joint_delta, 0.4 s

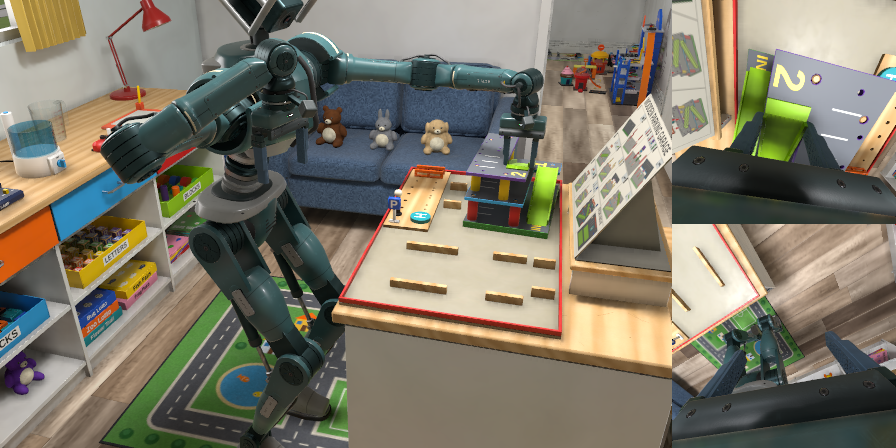R joints 140 86 -102 138 -58 112 -111, 238 -313 347, 0 -1 -100, -19 -98 1, 110. L joints 81 32 -73 54 -103 95 -67, 608 285 181, 0 0 -100, -100 -2 0, 55. Torso joints 392. Base. Camera 794 -1301 800, -37 81 -46, 92 40 -3

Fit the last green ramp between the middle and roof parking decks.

R501500501500501501500500 L503503500506502504503513 B500500500
